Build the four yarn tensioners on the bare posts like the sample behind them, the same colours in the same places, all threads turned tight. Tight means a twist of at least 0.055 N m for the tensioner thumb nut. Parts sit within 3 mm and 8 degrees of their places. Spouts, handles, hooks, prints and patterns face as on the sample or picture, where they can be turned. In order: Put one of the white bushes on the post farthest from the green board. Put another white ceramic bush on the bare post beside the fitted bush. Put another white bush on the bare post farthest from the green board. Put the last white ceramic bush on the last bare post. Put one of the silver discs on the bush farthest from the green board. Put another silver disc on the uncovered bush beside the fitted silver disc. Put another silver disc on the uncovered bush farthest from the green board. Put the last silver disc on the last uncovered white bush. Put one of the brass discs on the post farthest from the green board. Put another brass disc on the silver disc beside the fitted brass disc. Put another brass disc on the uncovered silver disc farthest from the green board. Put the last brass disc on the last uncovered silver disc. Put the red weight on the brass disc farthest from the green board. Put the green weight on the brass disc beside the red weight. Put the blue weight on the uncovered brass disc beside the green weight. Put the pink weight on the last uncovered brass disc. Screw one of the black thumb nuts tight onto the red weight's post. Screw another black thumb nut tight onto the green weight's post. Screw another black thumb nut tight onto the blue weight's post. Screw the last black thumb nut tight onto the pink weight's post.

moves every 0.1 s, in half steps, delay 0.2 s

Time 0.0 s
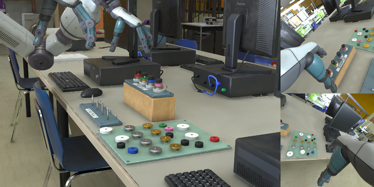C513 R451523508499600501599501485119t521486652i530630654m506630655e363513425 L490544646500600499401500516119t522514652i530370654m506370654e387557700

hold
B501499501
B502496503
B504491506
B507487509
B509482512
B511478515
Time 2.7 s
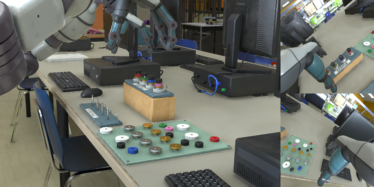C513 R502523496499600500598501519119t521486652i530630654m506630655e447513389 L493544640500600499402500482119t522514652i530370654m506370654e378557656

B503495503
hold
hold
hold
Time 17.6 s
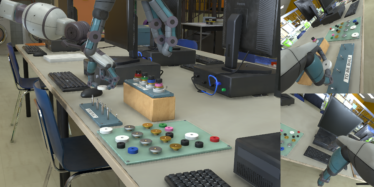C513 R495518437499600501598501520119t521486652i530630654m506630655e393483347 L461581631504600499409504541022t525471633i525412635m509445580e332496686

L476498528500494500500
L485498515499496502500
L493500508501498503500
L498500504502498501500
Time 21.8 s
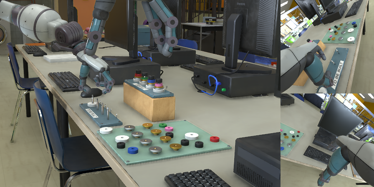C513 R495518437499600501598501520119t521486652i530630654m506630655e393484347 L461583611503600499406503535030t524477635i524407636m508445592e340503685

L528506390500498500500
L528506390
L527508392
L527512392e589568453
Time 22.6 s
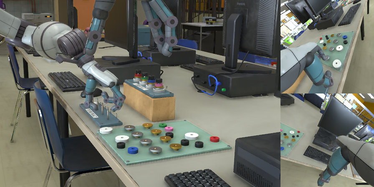C513 R495518437499600500598501520119t521486652i530630654m506630655e393484347 L472587566503600499406503533030t524477635i524407636m508446593e375532671

L500532487
L499520497
L500510500
hold
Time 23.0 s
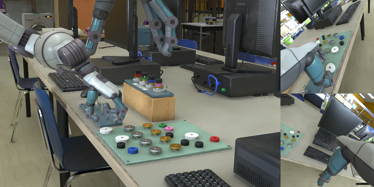C513 R495518437499600501598501520119t521486652i530630654m506630655e393483347 L473595560503600499405503532030t524477635i524407636m508446593e381540665

hold
L500500500
hold
L500502500
L500514500
L502526501
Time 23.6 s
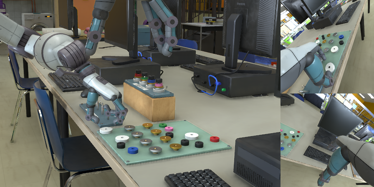C513 R495518437499600501598501520119t521486652i530630654m506630655e393483347 L474595560504600499405504532030t524477635i524407636m508446593e381540665

L502532501
L502530501
L500522500
L500512500
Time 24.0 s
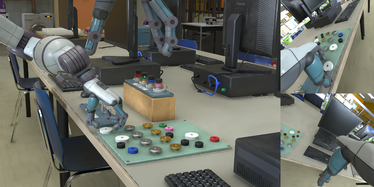C513 R495518437499600501598501520119t521486652i530630654m506630655e393483347 L474601560503600499405504532030t524477635i524407636m508446593e380543664

hold
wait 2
Lt500497499i500503499
Lt500495499i501505499
hold
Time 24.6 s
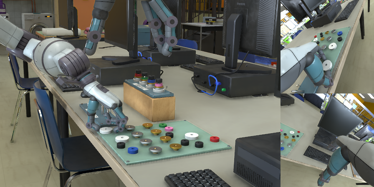C513 R495518437499600501598501520119t521486652i530630654m506630655e393483347 L474602560503600499405504532029t524476634i524408636m508446593e379543664

Lt500496500i500505500
Lt500496500i500505500
Lt501500500i500501500
Lt500498500i500502499m500500498
Lt501498499m500501496
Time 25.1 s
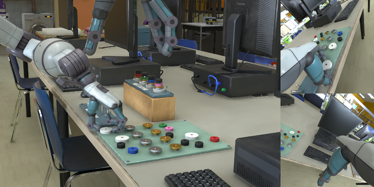C513 R495518437499600501598501520119t521486652i530630654m506630655e393483347 L474602560504600499405504532023t524472633i525413635m508446593e379543664

Lt501496499i501504499
L500500500m500500496
L500496500t500497500m501500496
L500492500m501500496
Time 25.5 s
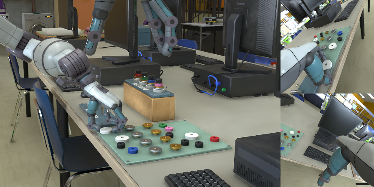C513 R495518437499600501598501520119t521486652i530630654m506630655e393483347 L474603560504600499405504532022t524471633i525413635m508446589e379543664

L500486500m500500496
L500480500e509486505
L501480498i500504499m500500496
L501488498
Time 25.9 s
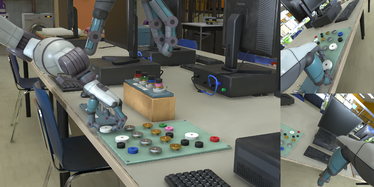C513 R495518437499600501598501520119t521486652i530630654m506630655e393483347 L474601560504600499405504532022t524472634i525413635m509446584e379543664

hold
Lm500498498
hold
L500494500
L500482500
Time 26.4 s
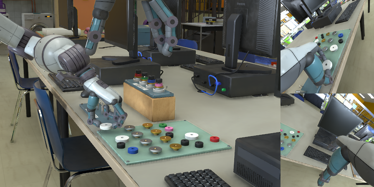C513 R495518437499600501598501520119t521486652i530630654m506630655e393483347 L474599560504600499405504532023t524472634i525413635m509444580e380541665

L500464504
L498450512
L493444533
L485448560
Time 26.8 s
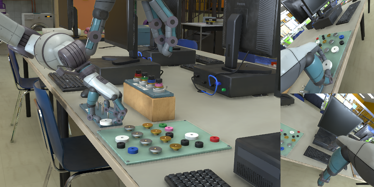C513 R495518437499600501598501520119t521486652i530630654m506630655e393484347 L474594561504600499405504532023t524472634i525413635m509444579e381540665

L481460585
L479476598499502502500e427430551
L478488602e422430546
L478492602e419432540
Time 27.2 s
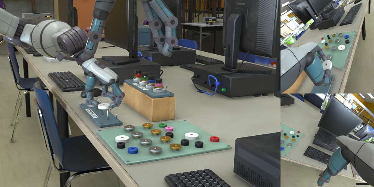C513 R495518437499600501598501520119t521486652i530630654m506630655e393483347 L470584577504600499406504533023t524472634i525413635m509444579e369527675

L478492599
L479492600500502500500
L477494601
L477492601
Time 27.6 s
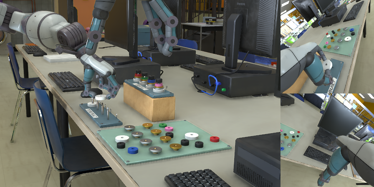C513 R495518437499600501598501520119t521486652i530630654m506630655e393483347 L466582595504600499406504533023t524472634i525413635m509444579e356516681

L479492593
L483494577499502502500
L488496560
L493496542
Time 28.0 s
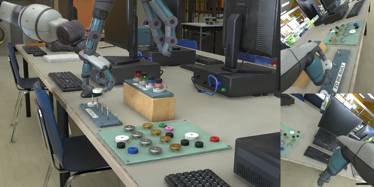C513 R495518437499600501598501520119t521486652i530630654m506630655e393483347 L461581617504600499406504534023t524472634i525413635m509444579e339502685

L496498525
L498498512
L498500504
hold
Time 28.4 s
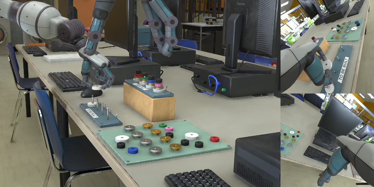C513 R495518437499600501598501520119t521486652i530630654m506630655e393483347 L460580624503600498406504535023t524472634i525413635m509444579e336499685

hold
L500500500
hold
L500506500
L500518500
L500528500
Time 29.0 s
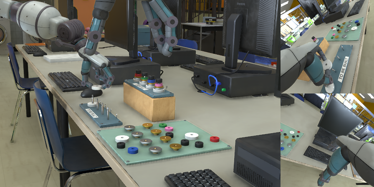C513 R495518437499600501598501520119t521486652i530630654m506630655e393483347 L460580624503600498406503535023t524472634i525413635m509444579e335499685

L499532502
L499530502
L500524500
L500520500
